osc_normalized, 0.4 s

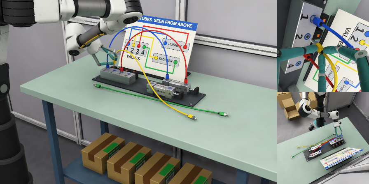R 647 -127 118, 74 -20 -65, 61 -21 76, 11, tips 0 -20 199, 8 2 199, -8 2 199. Base. Camera -763 -1052 759, 78 44 -44, 48 -88 -3

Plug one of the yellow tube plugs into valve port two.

[0.017, -0.004, -0.013, -0.033, -0.026, 0.031, 0.92, 0.000, 0.000, 0.000, 0.000, 0.000, 0.000, 0.000, 0.000, 0.000, 0.000, 0.000, 0.000]
